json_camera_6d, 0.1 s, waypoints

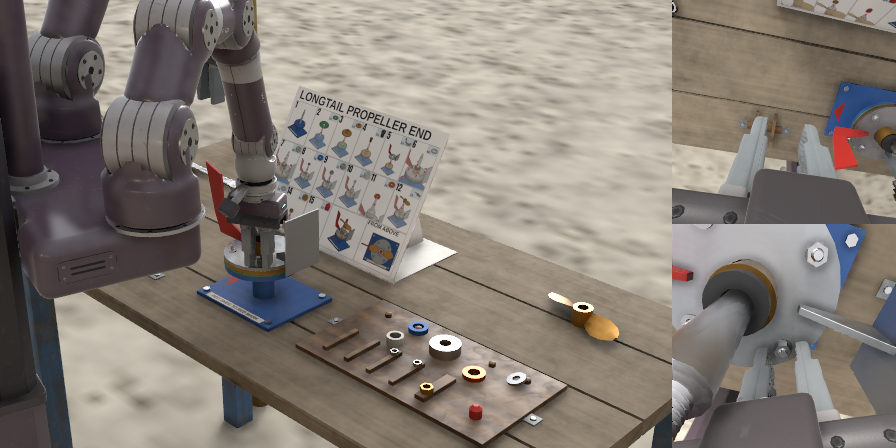R -136 61 1869, 0 91 42, 96 12 -27, 22. L -242 -250 2059, 0 91 42, 71 30 -64, 30. Base. Camera 945, 0 -91 -42
{"right": {"position": [-0.136, 0.061, 1.869], "rotation": [0.295, -0.401, 0.867, 0.955, 0.125, -0.267], "gripper": 0.022}, "left": {"position": [-0.242, -0.250, 2.059], "rotation": [0.708, -0.299, 0.640, 0.707, 0.296, -0.643], "gripper": 0.030}, "base": [0.000, 0.000, 0.000]}

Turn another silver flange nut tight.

{"right": {"position": [-0.129, 0.061, 1.869], "rotation": [-0.440, -0.383, 0.812, 0.898, -0.184, 0.400], "gripper": 0.023}, "left": {"position": [-0.242, -0.250, 2.059], "rotation": [0.707, -0.305, 0.637, 0.707, 0.298, -0.641], "gripper": 0.030}, "base": [0.000, -0.001, 0.001]}
